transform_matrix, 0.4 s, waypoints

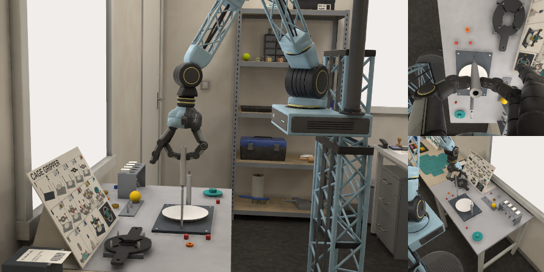R 540 324 253, 4 3 -100, 100 -7 3, 13, tips 0 -21 157, 30 95 176, 0 15 160, -30 95 176. Base. Camera 515 1873 574, -3 -99 -15, -100 2 3
matrix: 0.071 0.997 0.036 0.540 0.997 -0.073 0.031 0.324 0.034 0.033 -0.999 0.253; gripper: 0.013; thumb: 0.000 -0.021 0.157; index: 0.030 0.095 0.176; middle: 0.000 0.015 0.160; ring: -0.030 0.095 0.176
base: 0.000 0.000 0.000

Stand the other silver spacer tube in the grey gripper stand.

matrix: 0.072 0.997 0.034 0.540 0.997 -0.073 0.030 0.323 0.033 0.032 -0.999 0.152; gripper: 0.000; thumb: 0.000 -0.009 0.151; index: 0.030 0.094 0.176; middle: 0.000 -0.007 0.147
